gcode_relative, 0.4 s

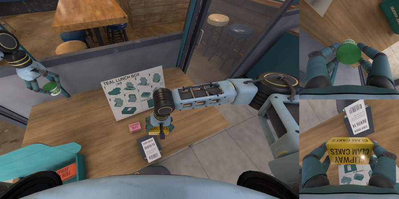R 326 -42 1009, 1 0 -100, -2 100 0, 93, tips 19 -53 131, 19 56 131, -19 56 131, -19 -53 132. L 477 483 1129, 0 0 -100, -93 38 -1, 38, tips 19 25 131, 19 -28 131, -19 -28 131, -19 26 131. Base. Head 0 54. Camera 124 4 1521, 58 0 -81, 0 -100 0

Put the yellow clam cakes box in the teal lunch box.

T1 G91 G1 X0.2 Y-0.4 Z-0.1 A0.0 B0.0 C0.0 S78.5
T2 G91 G1 X0.2 Y-0.5 Z0.0 A0.0 B0.0 C0.0 S22.9
M100 (base) -73.0 41.5 4.6
